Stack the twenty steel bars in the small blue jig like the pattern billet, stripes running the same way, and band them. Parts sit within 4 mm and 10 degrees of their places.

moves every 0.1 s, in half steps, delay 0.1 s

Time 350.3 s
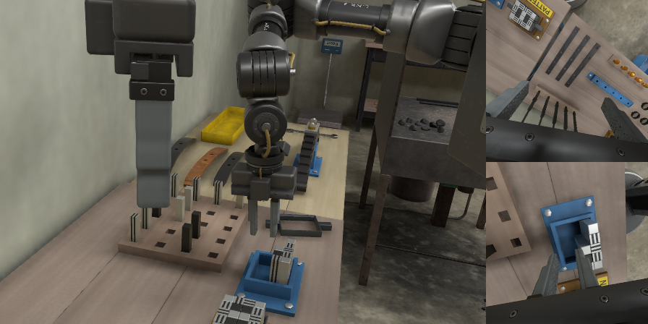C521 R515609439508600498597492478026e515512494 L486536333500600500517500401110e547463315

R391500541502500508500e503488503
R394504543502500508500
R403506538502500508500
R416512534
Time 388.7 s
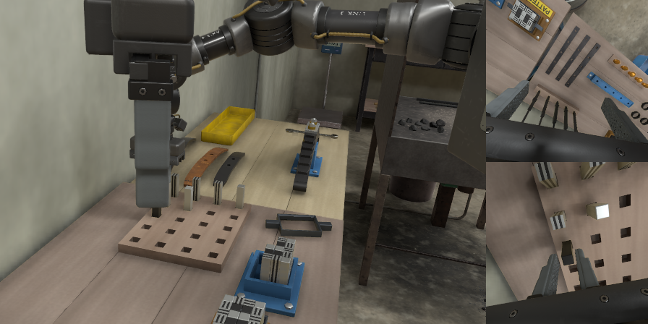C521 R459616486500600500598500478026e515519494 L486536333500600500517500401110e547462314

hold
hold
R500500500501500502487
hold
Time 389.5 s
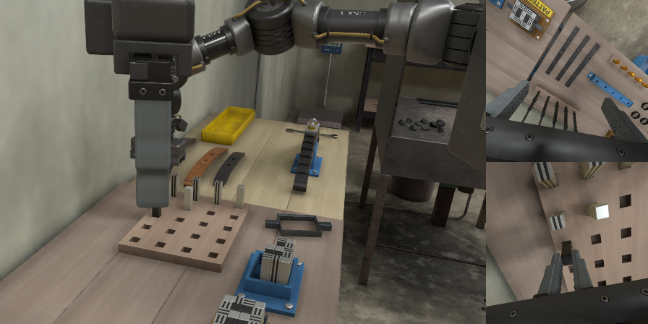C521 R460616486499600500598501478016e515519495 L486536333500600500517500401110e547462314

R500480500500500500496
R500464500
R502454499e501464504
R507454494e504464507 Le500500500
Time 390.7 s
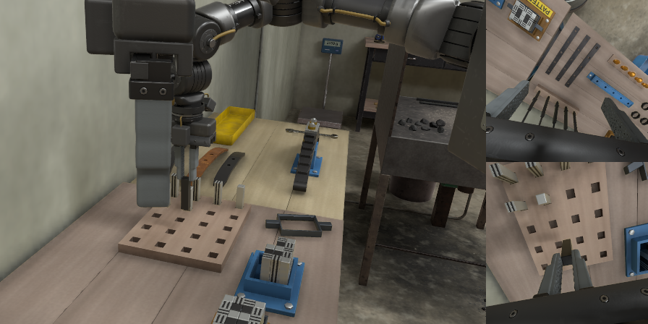C521 R479599471503600500597497478016e521506505 L486536333500600500517500401110e547462314

R578486438498500494500e503488503
R579486440498500494500e499490496
R581488440498500494500e498492492
R580490438498500494500e493496490
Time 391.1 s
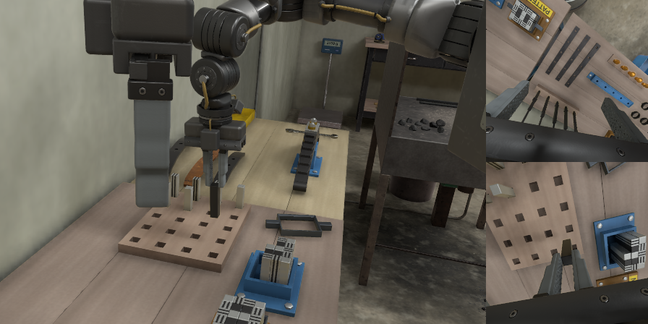C521 R495596459506600499597494478016e522504507 L486536333500600500517500401110e547462314

R578492438498500494500e489498484
R570492445498500494500e488498479
R562498453e488502479
R541496468499500496500e491500484
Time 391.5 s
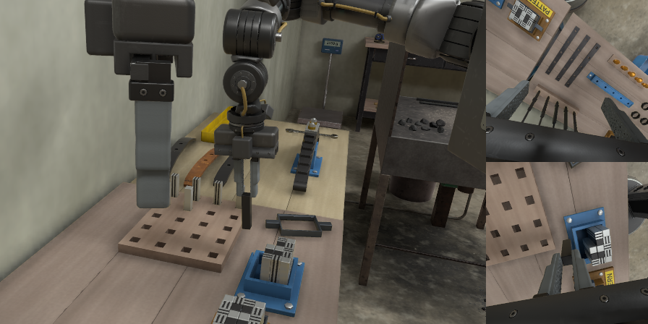C521 R510595447509600498597491478016e520503503 L486536333500600500517500401110e547462314

R522498483e495498491
R509500493
hold
R500498500
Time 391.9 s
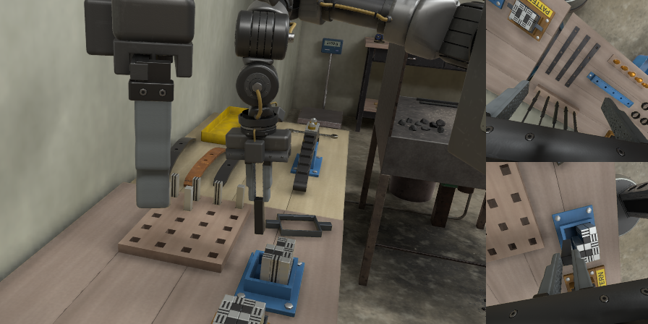C521 R515594444510599498597489478016e519503501 L486536333500600500517500401110e547462314

hold
R504500499
R517512495
R531524491
R532538487
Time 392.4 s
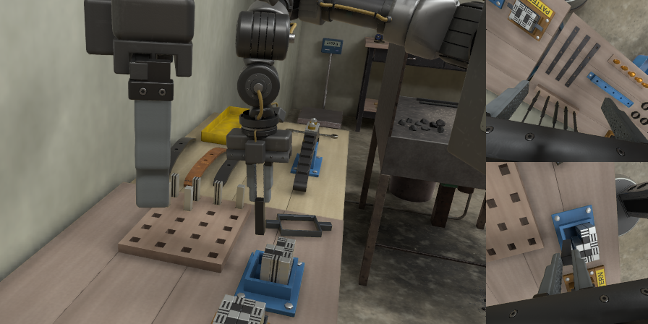C521 R516595444510599498597490478016e519504500 L486536333500600500517500401110e547462314

R522546483
R513552486
R504552493
R501546498
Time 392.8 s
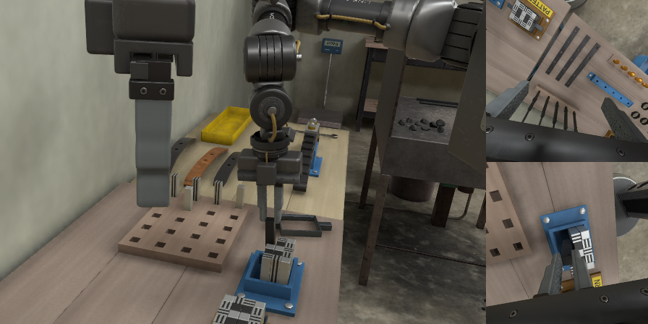C521 R521605441510599498597489478016e516511497 L486536333500600500517500401110e547462314

R500538500
R500526500
R500516500
R500506500
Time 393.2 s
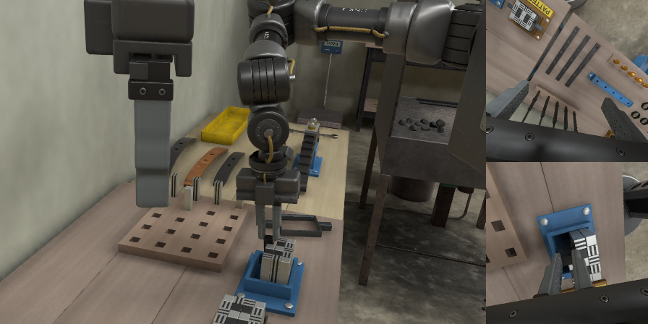C521 R521613441511599498597489478016e516517496 L486536333500600500517500401110e547462314

hold
hold
R502500499500500500510
hold
hold
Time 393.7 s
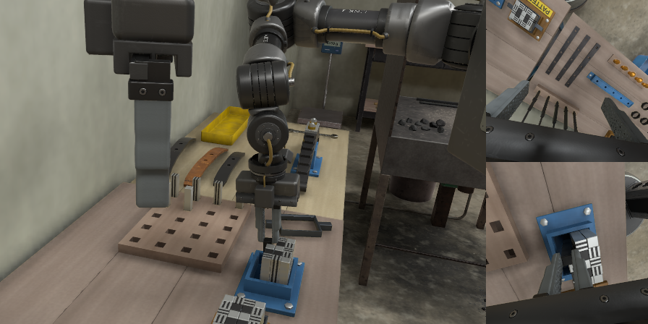C521 R521614441510599498597490478016e516518496 L486536333500600500517500401110e547462314

hold
R500498500
R500490500
R501482502
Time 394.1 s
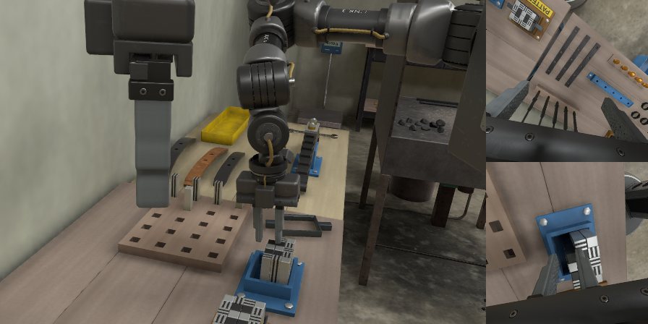C521 R521614441510599498597489478026e516518496 L486536333500600500517500401110e547462314

R498480507e502482508
R493482519501500502500e507480517
R482486545e519482538
R470490571501500504500e531484564
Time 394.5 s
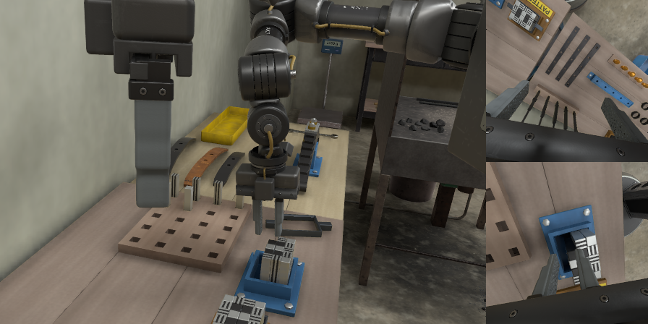C521 R520610442510599498597490478026e517515498 L486536333500600500517500401110e547462314

R462492594e543486579
R458494608502500506500e551488583
R454496611502500506500e552490575
R454498611502500506500
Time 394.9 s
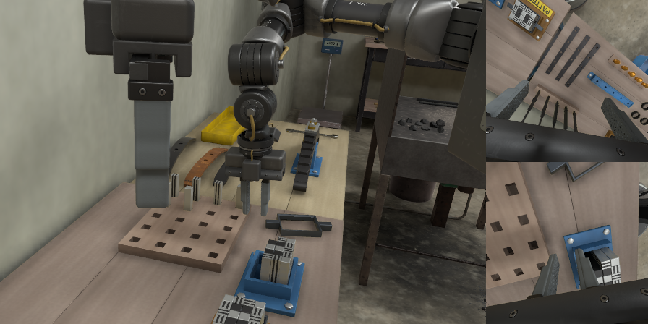C521 R513609460507600498597492478026e525512512 L486536333500600500517500401110e547462314

R454500611501500504500
R454500611502500506500
R454504611502500506500
R456508608502500506500
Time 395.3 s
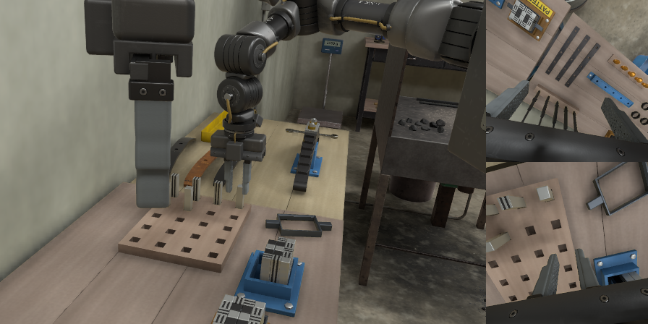C521 R503608483504600499597496478026e536512525 L486536333500600500517500401110e547462314

R459510597502500506500e525500522
R465512583504500505500e514498513
R476514555
R487516529
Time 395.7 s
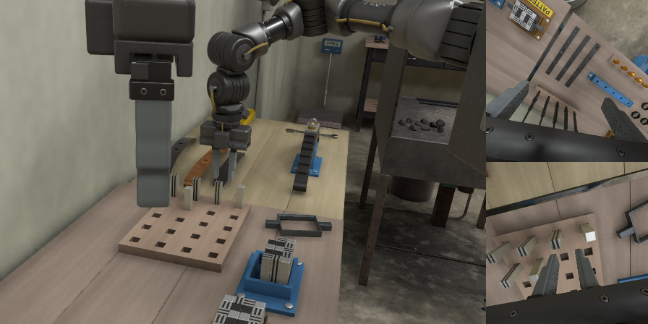C521 R495611503501600499598499478026e541512530 L486536333500600500517500401110e547462314

R496522509501500502500
R499524502
R500518500
hold
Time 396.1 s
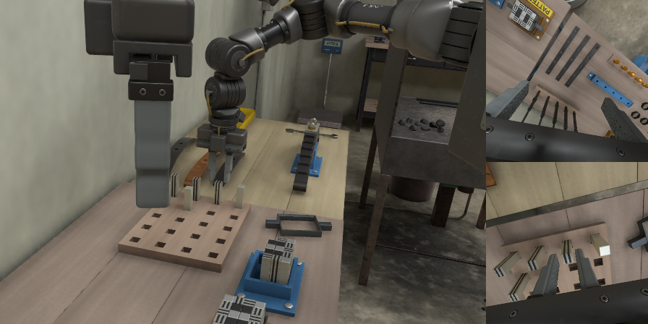C521 R493615508500600500598500478026e541514530 L486536333500600500517500401110e547462314

hold
hold
hold
R502498499500500500487
hold
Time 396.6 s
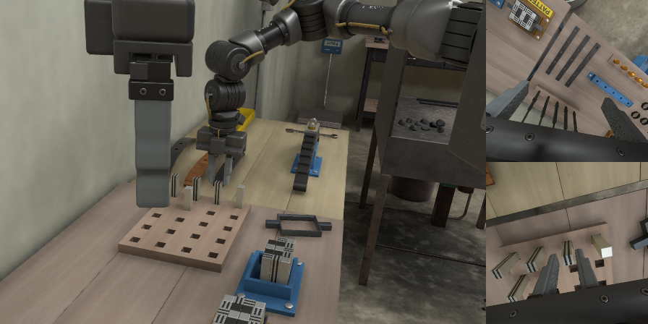C521 R493616507499600500598501478026e541515530 L486536333500600500517500401110e547462314

R500500500
hold
R500498500
R500492500500500500496
R500480500
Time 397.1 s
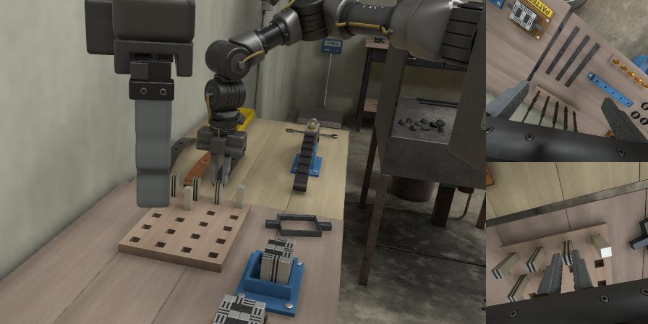C521 R493615507500600500598500478016e541515530 L486536333500600500517500401110e547462314

R499466498
R501454498
R502452493
R508460483
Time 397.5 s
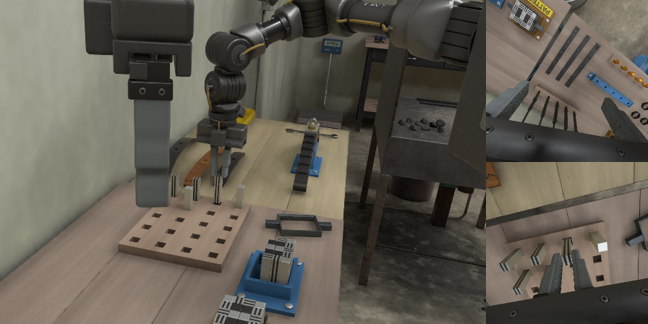C521 R493610507500600500598500478016e542512531 L486536333500600500517500401110e547462314

R516468460499500498500
R524470437499500496500
R530472417498500494500e477482477
R535474405498500494500e471482473
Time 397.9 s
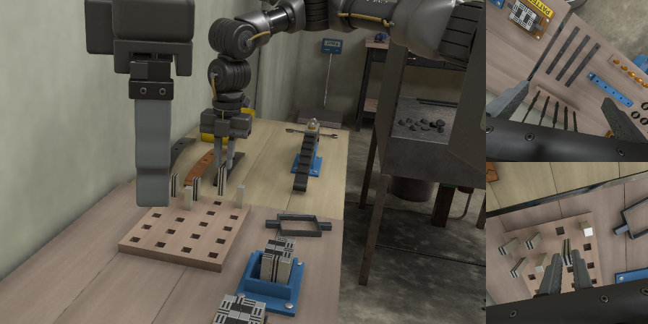C521 R497602498501600500598499478016e541508530 L486536333500600500517500401110e547462314

R538476400499500496500e468486469
R539480402499500496500e465488464
R539484402498500494500e458488456
R537486402498500494500e457490452
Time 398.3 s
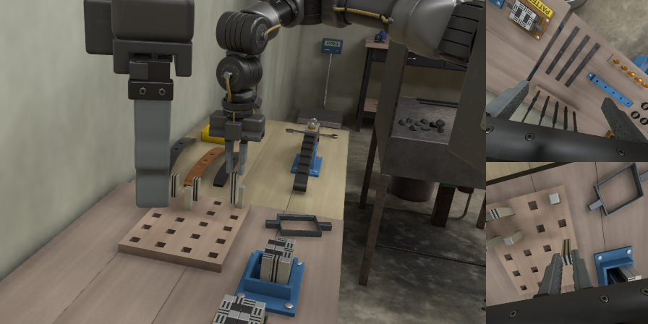C521 R504598480503600499597497478016e536506525 L486536333500600500517500401110e547462314

R538488400498500494500e455490444
R537490402e454490442
R534488409499500496500e457478437
R530492423496500495500e466476439
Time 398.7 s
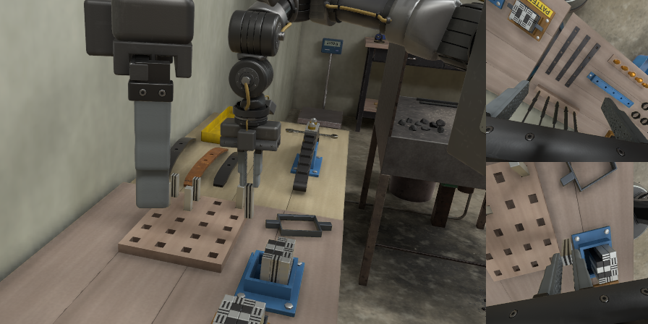C521 R511595460507600499597493478016e526504513 L486536333500600500517500401110e547462314

R521496450
R509496474
R504498493
hold
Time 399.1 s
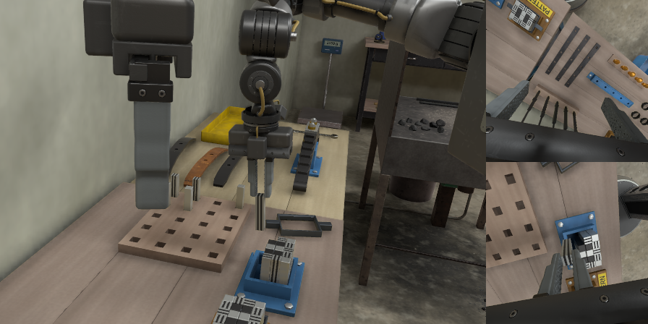C521 R515594448509600498597491478016e521501504 L486536333500600500517500401110e547462315

hold
hold
R517512493
R532526489499500498500
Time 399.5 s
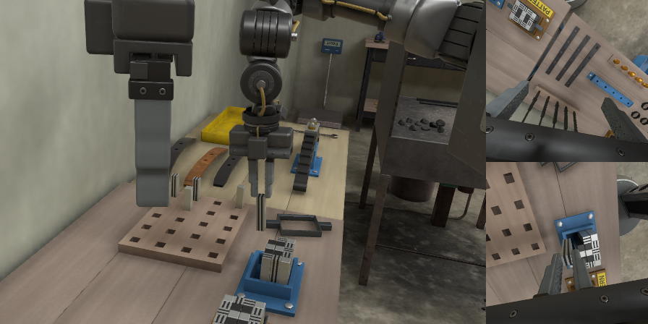C521 R516594448509600497597491478016e521501504 L486536333500600500517500401110e547462315

R533538484
R522546483
R511552487
R503550495
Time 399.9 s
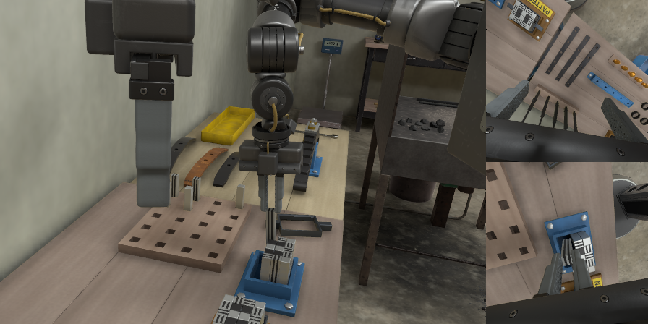C521 R521602445510599497597490478016e519507502 L486536333500600500517500401110e547462315

R502546499
R500538500500500500500
R502526499e495512491
R500516500
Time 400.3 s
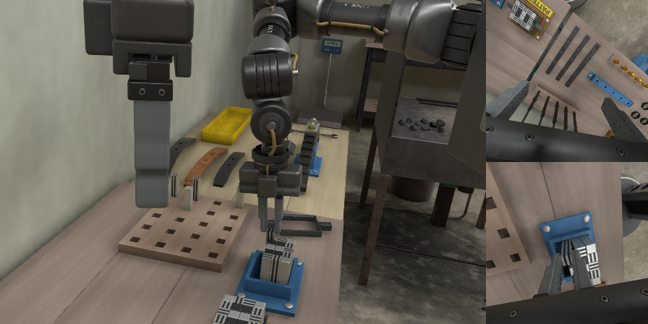C521 R522613445510599497597490478016e517514499 L486536333500600500517500401110e547462314

hold
hold
hold
hold
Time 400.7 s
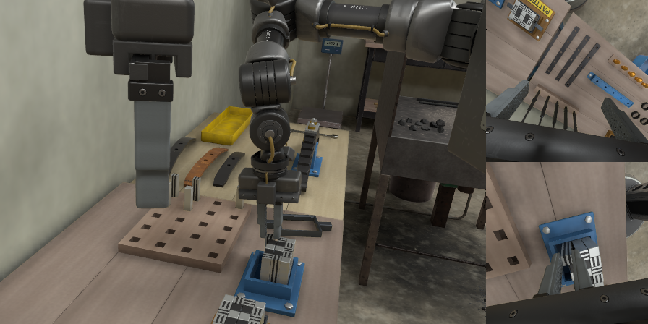C521 R522614445510599497597490478016e517515499 L486536333500600500517500401110e547462314

R502500499500500500510
hold
hold
hold
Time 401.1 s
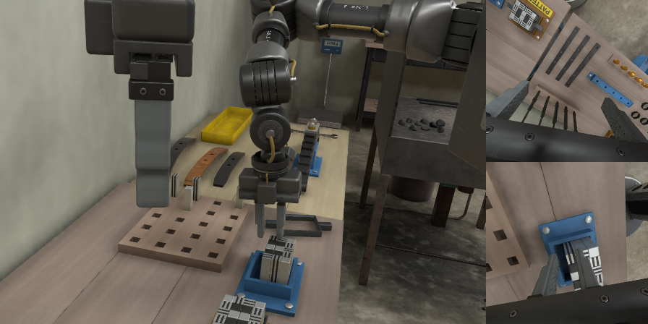C521 R522614445510599497597490478026e517515499 L486536333500600500517500401110e547462314

R500498500
R500490500
R501482502500498500500
R498480507500492500500
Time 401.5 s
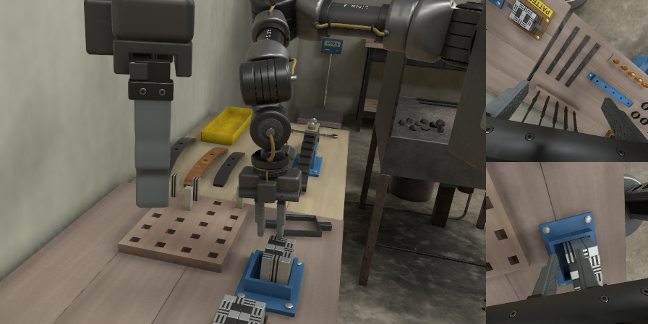C521 R522612445510599497597490478026e517513499 L486536333500600500517500401110e547462314

R496484516501482502500
R490486538499464502500
R483490563497446503500
R478492585497436503500
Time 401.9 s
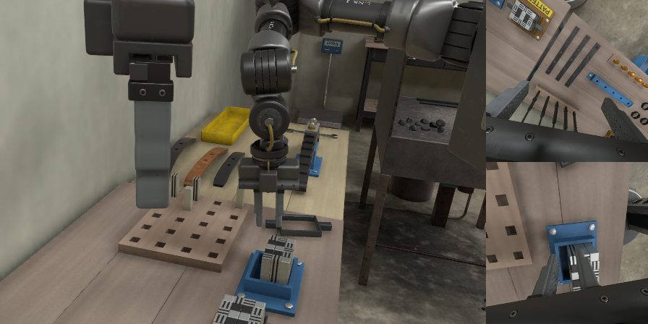C521 R520609450509600499600491496026e519511502 L486536332500600500517500401110e547462314

R475494596497434505500
R474494599497432505500e550484567
R475496596499430504500
R473498595500430506500
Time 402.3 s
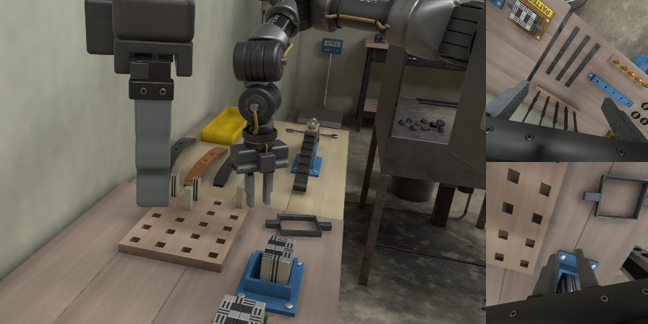C521 R515608470507600500590494542026e528509517 L486536333500600500517500401110e547462314

R473502597497430505500
R474504599497432505500e561516560
R473504597497432505500
R477508588499432504500
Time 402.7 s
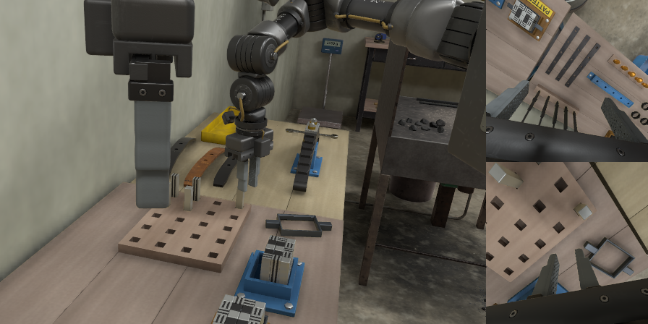C521 R510609490503600500560498580026e540509529 L486536333500600500517500401110e547462314

R481508572499438504500
R486510548499454504500
R492514523499472504500e513514511
R496524509501486502500e503522503
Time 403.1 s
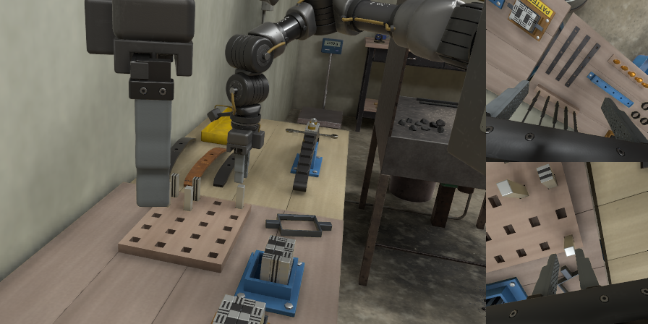C521 R506611503500600500526500597026e547511535 L486536333500600500517500401110e547462315

R501532502e495518495
R500528500
R499518498
hold
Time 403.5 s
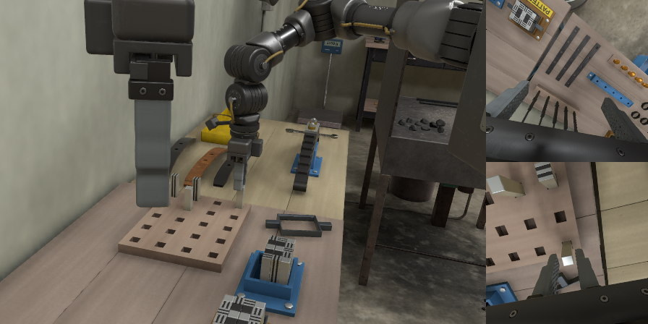C521 R506617503500600500522500598026e547515535 L486536333500600500517500401110e547462314

hold
R500500500
hold
R500500500500500500487
hold
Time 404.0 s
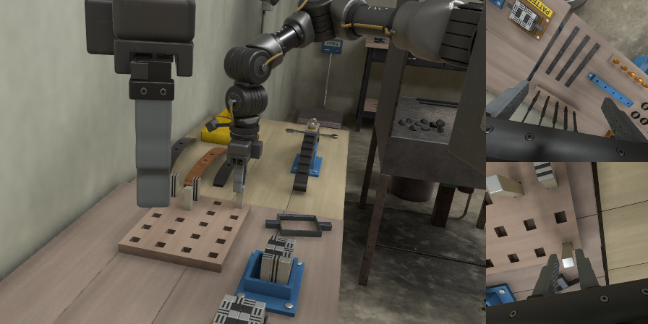C521 R506617503500600500522500598026e547515535 L486536333500600500517500401110e547462314

hold
hold
R502498499
R502490499500500500496
R500480500
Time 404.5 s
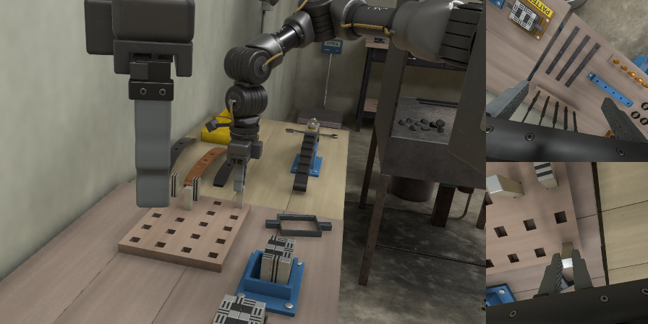C521 R506617503500600500522500598016e547515535 L486536333500600500517500401110e547462314

R500466500
R499454498
R500454492
R501462481
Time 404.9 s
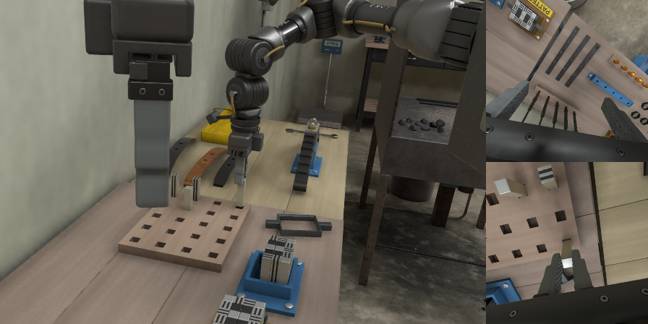C521 R506611503500600500522500598016e549513536 L486536333500600500517500401110e547462314

R503470460
R502474435
R503474414
R503476401e445480453
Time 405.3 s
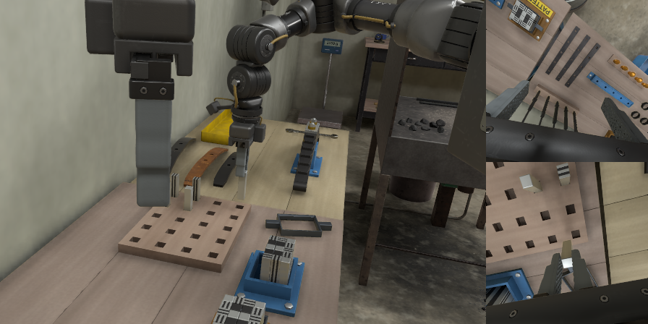C521 R506604496500600500522500598016e546511534 L486536333500600500517500401110e547462314

R504478397e441480446
R503480395e439482438
R504482397e440486434
R504484397e444488433
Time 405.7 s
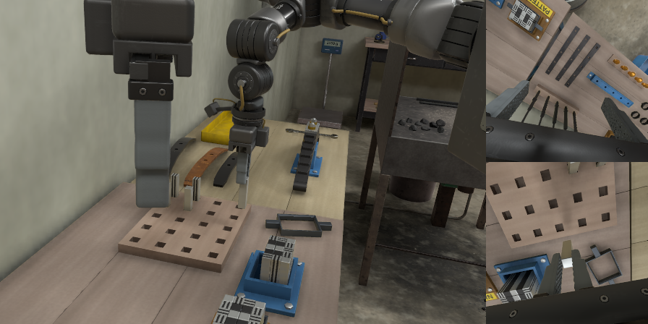C521 R507600475500600500522500598016e534507523 L486536333500600500517500401110e547462314

R504486397498500501500e446490426
R506488398e448492421
R504488397e450490419
R505492399e454494411
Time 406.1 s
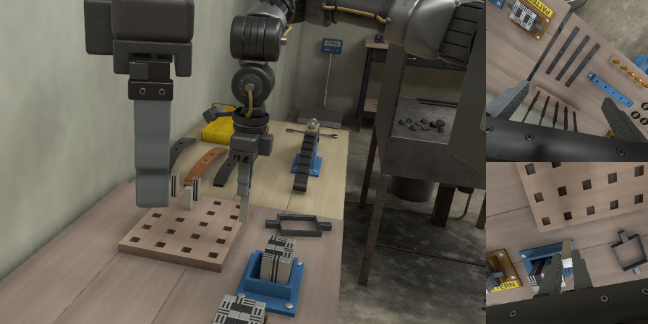C521 R507597454499600500522500598016e523505508 L486536333500600500517500401110e547462314

R503492408e462492417
R503494422498500501500e473494433
R502496449
R501498475
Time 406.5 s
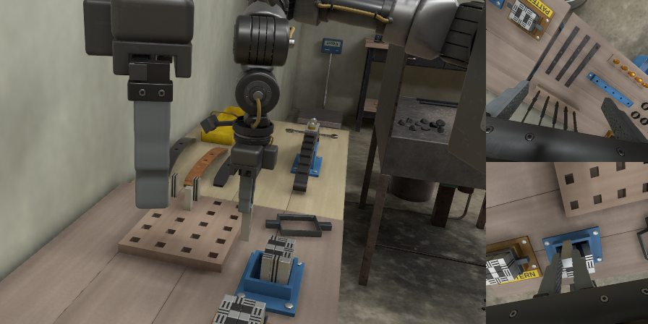C521 R508596435499600500522501598016e514503491 L486536333500600500517500401110e547462314

R502498493
R502498499
hold
hold
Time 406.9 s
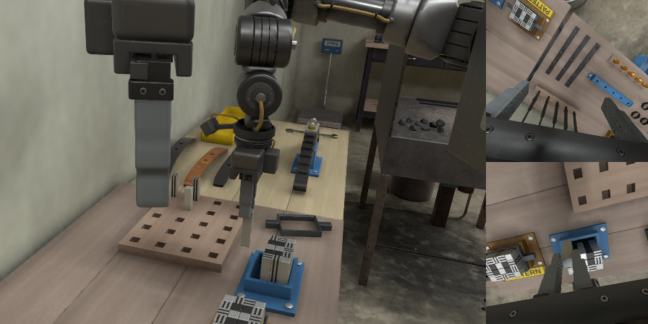C521 R508596432499600499522501598016e513503488 L486536333500600500517500401110e547462314

R515512494
R530526489
R533540484
R522548483499500498500
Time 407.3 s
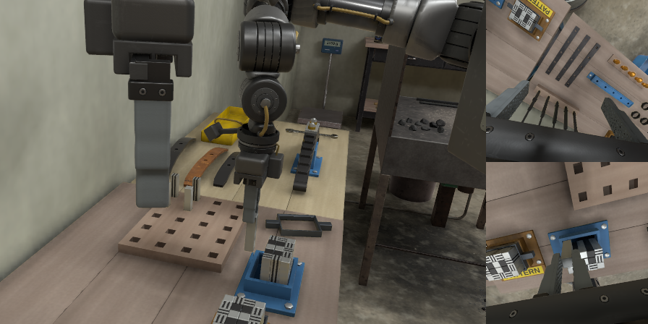C521 R511599430499600499522501598016e513505486 L486536333500600500517500401110e547462314

R511554487
R505554495
R502546499
R502538499
